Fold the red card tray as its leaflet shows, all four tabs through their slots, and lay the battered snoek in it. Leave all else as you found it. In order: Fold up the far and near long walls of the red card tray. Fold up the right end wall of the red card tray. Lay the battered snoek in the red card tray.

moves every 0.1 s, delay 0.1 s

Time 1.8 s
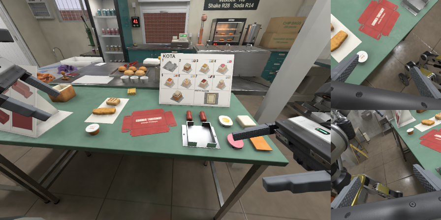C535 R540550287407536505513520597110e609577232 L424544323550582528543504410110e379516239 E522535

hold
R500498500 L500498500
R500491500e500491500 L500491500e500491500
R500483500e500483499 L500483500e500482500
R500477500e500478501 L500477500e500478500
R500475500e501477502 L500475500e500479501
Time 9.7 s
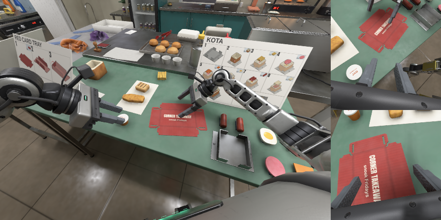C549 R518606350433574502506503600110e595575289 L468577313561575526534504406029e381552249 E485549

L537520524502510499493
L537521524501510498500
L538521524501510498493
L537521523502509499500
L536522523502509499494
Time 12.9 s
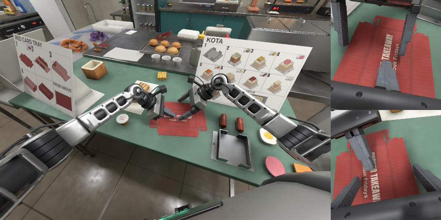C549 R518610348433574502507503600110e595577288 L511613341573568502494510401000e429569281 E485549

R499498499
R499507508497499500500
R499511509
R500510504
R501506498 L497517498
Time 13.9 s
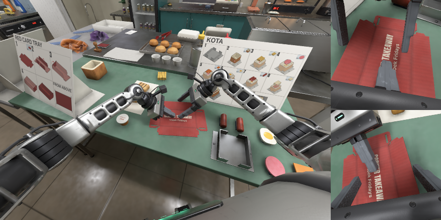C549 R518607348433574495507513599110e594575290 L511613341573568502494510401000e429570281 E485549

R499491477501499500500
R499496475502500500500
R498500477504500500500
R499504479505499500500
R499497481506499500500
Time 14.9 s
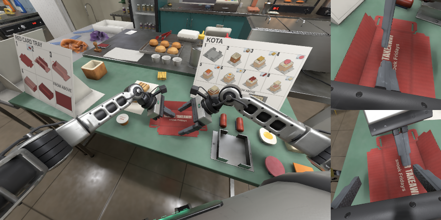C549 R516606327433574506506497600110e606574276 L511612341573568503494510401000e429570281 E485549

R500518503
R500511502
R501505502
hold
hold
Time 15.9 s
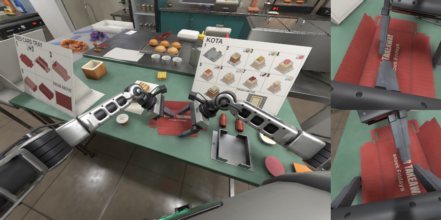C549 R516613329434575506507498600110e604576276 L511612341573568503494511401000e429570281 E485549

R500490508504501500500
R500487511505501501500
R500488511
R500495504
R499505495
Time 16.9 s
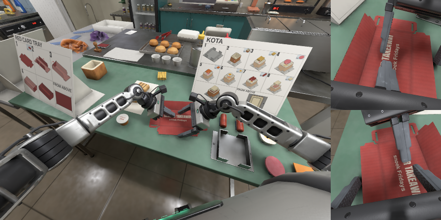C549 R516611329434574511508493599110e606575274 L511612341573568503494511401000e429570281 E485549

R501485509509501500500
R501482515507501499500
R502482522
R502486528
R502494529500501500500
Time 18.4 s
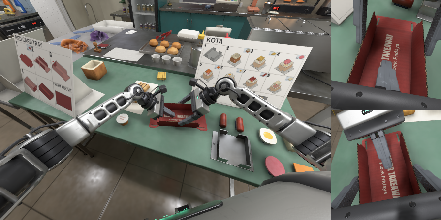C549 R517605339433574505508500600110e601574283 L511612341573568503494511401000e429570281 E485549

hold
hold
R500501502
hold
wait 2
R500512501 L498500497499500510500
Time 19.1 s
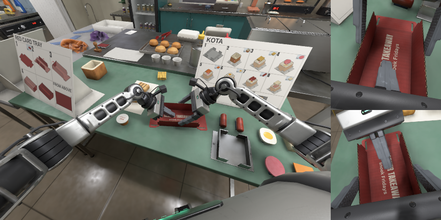C549 R517605339433574505508500600110e601574283 L511612341573568503494511401000e429570281 E485549

R500522501 L498484497499500517520
R500521500 L498471498498496517500
R500514500 L493470497496491516540
R500508500 L485476495495488515540
L480479492495488514540
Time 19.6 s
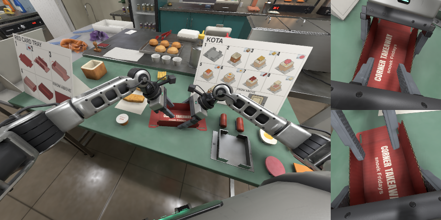C549 R517613339433574505508500600110e600577281 L508601339552585505501505400060e427559287 E485549

L476484490495489514540
R500503500500500500490 L474490488494489514521
L472497487494489514500
R500504500500500499497 L471503487495489514500
L473512487495489515500
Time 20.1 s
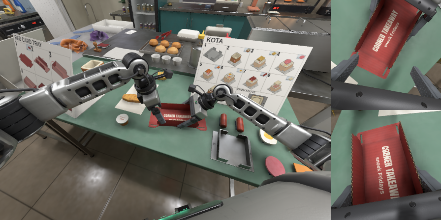C549 R517613339433574505507500600101e600577281 L494596333527596505522499403110e422549289 E485549

L477519489495488515500
L484525492494488514500
L490529496495490513500
L496529498497494508500
L500526499
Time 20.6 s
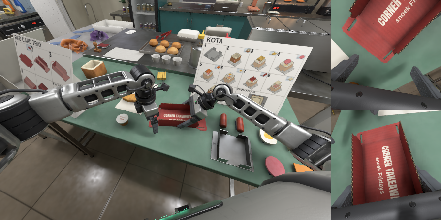C549 R517613339433574505508500600101e600577281 L485608328501600499542498409110e423549289 E485549

L502518500
L501511500
L500505501
hold
hold
L505502501
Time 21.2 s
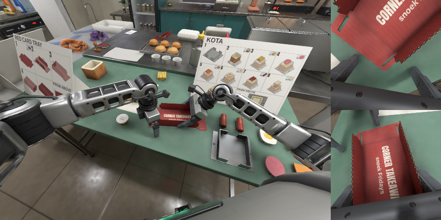C549 R517613339433574505508500600101e600577281 L485614328500600499543499410109e426552289 E485549

L509501501
L509500500
L505499500499500499500
L505495499499501495500
L505491499499501491500
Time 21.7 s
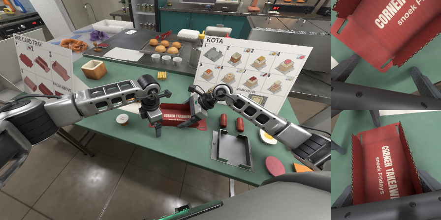C549 R517613339433574505508500600101e600577281 L487614328499600499544499410110e428552289 E485549

L507488499499502487500
L509487499499502484500
L511486499499502483500
L512487499499502482500
L513489498499502482500
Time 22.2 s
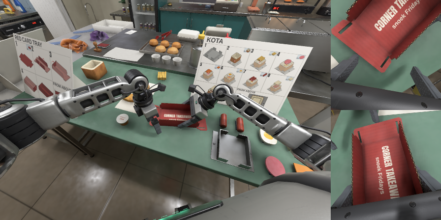C549 R518613339433574505508500600101e601577281 L489608328521598497544488411110e420553286 E485549

L510491499499501483500
L509492499499501484500
L508493500499501485500
L508494500499501488500
L508496500499500490500
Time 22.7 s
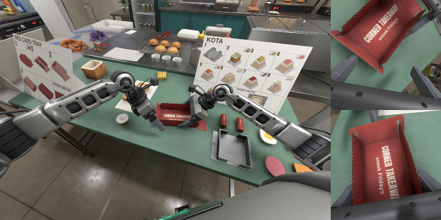C549 R517613339433574505508500600101e600577281 L494603327550587495536474410110e414559281 E485549

L509498500499500492500
L509499500500500495500
L507500500500501497500
L504500500
hold
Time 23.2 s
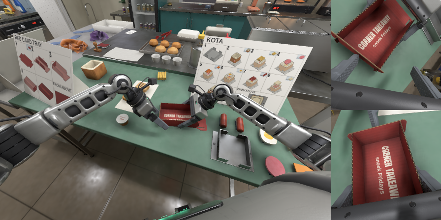C549 R517613339433574505508500600101e600577281 L498602327559580494533469411110e414562280 E485549

hold
R499503500500500500509 L498491500
R499502500500500499500 L495482501501502499460
R500494500499500493500 L500484506504504499460
R504483500499499487500e495492517 L509490510507507499460
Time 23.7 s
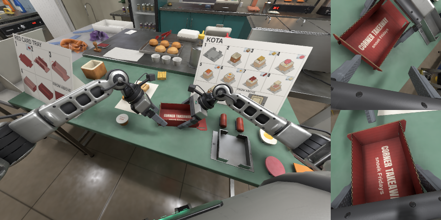C549 R517613339435575505508500600110e600576281 L497597328560580494531470410085e413560280 E485549

R513469501499499483500 L514493513509509499460
R520463498498501482500 L515494513509509499460
R523474492497506484500 L515497514509509499468
R522490486496511487500 L516500514509509498500
R522498483496513488500 L515505513509508498500
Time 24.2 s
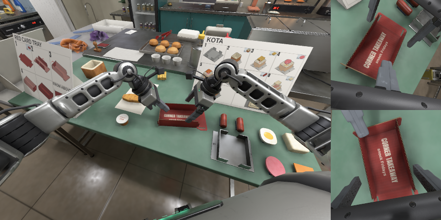C549 R526599336460591504514502599110e601568290 L504594335561579497515485402000e420558284 E485549

R522500483495513488500 L513510511510508499500
R521502483495513488500 L509515508510508499500
R521505484495513488500 L507518506509508498500
R521509485495513488500 L504520504509509498500
R520513486495513488500 L502521502509508499500
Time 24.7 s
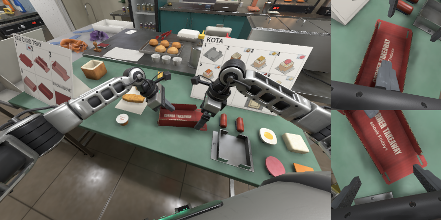C549 R538600327482598503539504592110e606564288 L510601340564577501499502400000e427560285 E485549

R517517489495513488500 L501522501505505499500
R513521493496512489500 L500524500
R506525497498507493500 L500521500
R500525499 L500516500
R498518500 L500512500
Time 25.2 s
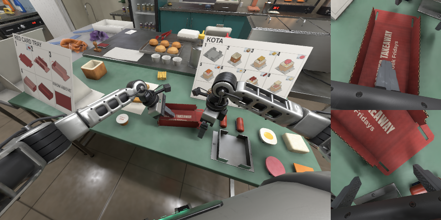C549 R544611323500600499557501582110e605566287 L511612340565576501492508401000e429566283 E485549

R499511500 L499515500
L499516500
R500503501499500500500
hold
hold
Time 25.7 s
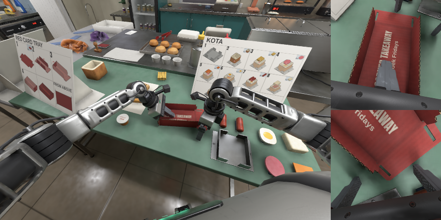C549 R544615324500600499557500582110e605568286 L511613341566575502492509401000e430566284 E485549

R495502502
R491502503
R491501503
R494499503499499503500
R494496502499499506500
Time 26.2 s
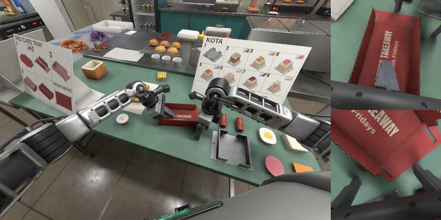C549 R543614324502600499558500582110e603569288 L510613341566575502492509401000e429566284 E485549

R494491502500498510500
R492488502501497514500
R490487502502498517500e514493486
R487487502502498519500
R486488502501497519500
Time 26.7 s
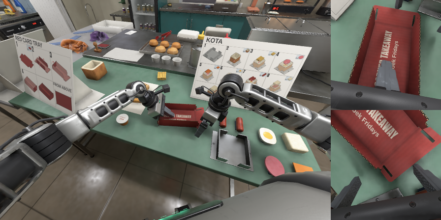C549 R541609324482598501558510581110e608566284 L510613341566575502492509401000e429566284 E485549

R487490502501497518500
R491490502501498517500
R492491502501499516500
R492493503501500514500
R492495503501500512500
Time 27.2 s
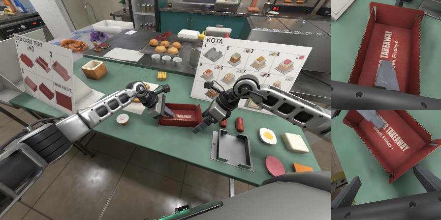C549 R536604324453588502550525583110e615562276 L511613341566575502492509401000e430566284 E485549

R493496502501499510500
R492498502501499508500
R491499502500500506500
R493500502
hold
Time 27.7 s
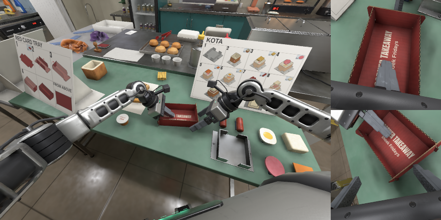C549 R532602325441580503547531582110e616562273 L510613341566575502492509401000e429566284 E485549

hold
R503491500500498494500 L501496500
R509482502500497488495 L501477500
R503477515501497491500 L495459497501500501500
R489476527503496498495 L485455489
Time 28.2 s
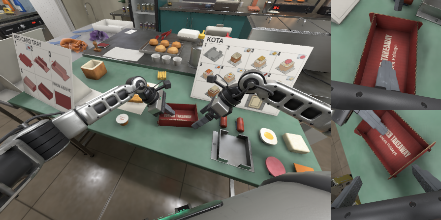C549 R534597325450586503549526583105e616560275 L510606340565576501492508401000e429564284 E485549

R476481532505495501500 L475463482500500500500
R469486532505495502495 L467473477
R464490530505495502500 L462481473
R462494528505495502495 L460485471499500500537
R460497526505495502500 L459490470
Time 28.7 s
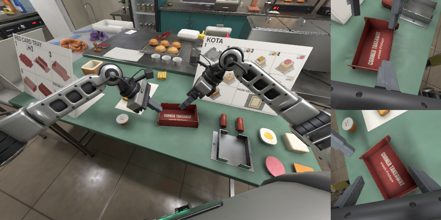C549 R519588342448585505540520589091e600567293 L494590329565576502493509401000e410558279 E485549

R460499524505496502495 L459492470499501500540
R459501523506496503500 L459494470500501500539
R459502523506496503495 L459496470500501500540
R458504522505496503500 L458498470499500500537
R458506521505496503495 L461499472
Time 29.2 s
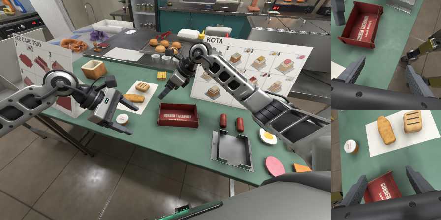C549 R497588356443582508531513594081e580569305 L472586313564576502492509401098e390556261 E485549

R458508520505495502500 L476499482
R458509520505495502495
R459512519506496503500 L500500500500501500500
R459516517506496503495
R461521514505496503500
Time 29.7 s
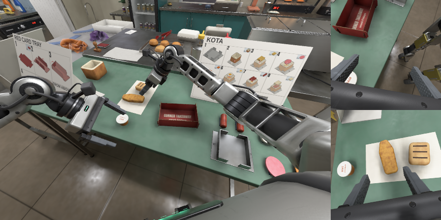C549 R473593366439579509522505598066e559567312 L463585306564576502492509401109e382554250 E485549

R466524511505497503500
R480517506503498502500
hold
R501501501
hold
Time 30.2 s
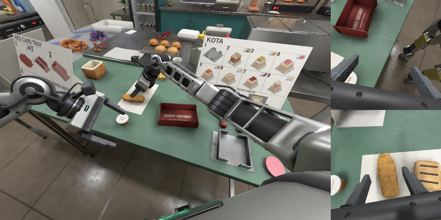C549 R461600370437577510516500599066e546565313 L463585306564576502492509401109e382554250 E485549

hold
hold
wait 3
R493518500e490506495
R488533501
R488531501
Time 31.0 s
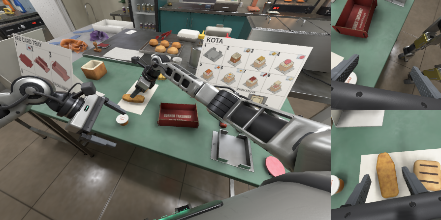C549 R461603370436576511517500599066e544567312 L463585306564576502492509401109e382554250 E485549

R493520501
R497510500 L500500500
R500503500
hold
R500500500500500500480
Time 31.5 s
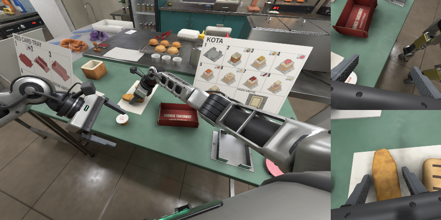C549 R457612371436576510517501599066e539568310 L463585306564576502492509401109e382554250 E485549

R500500500
hold
hold
R500496500
R500477500501501500497
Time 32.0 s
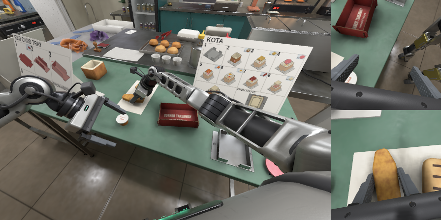C549 R457612371436577510517501599048e539568310 L463585306564576502492509401109e382554250 E485549

R500460501
R501470500500500500500
R500490500
hold
hold
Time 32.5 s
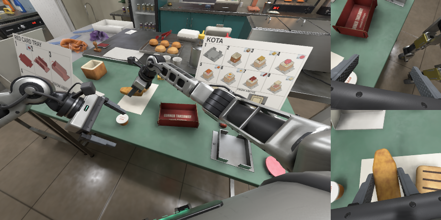C549 R457601371437577511517500598048e542565312 L463585306565576502492509401109e382554250 E485549

hold
hold
R512486493500499500500
R525473487500498500500
R535475483e537510497
R539484480500498500500
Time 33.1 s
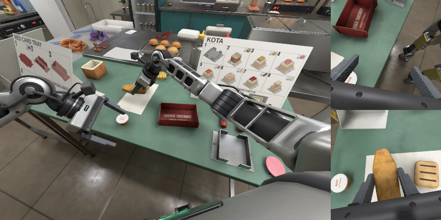C549 R464593367436576510516500599048e548566313 L463585306565576502492509401109e382554250 E485549

R542490478
R543493478499498500500
R544496478499498500500
R544498478499498500500
R543500478500498500500
